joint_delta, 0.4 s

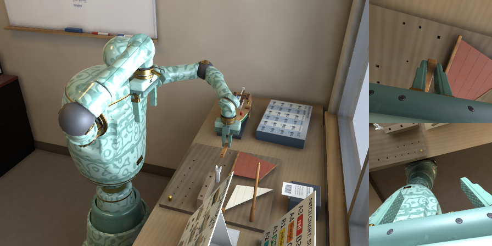R joints 148 47 -86 113 -97 143 -160, 303 -199 1278, 0 0 -100, 0 -100 0, 110. L joints 102 41 -102 99 -118 95 119, 504 197 934, 0 -1 -100, 100 -1 0, 15. Torso joints 305. Base. Camera 749 -1092 1800, -28 82 -50, 95 32 -1

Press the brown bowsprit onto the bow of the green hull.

L562648485539512544372485 B500500500
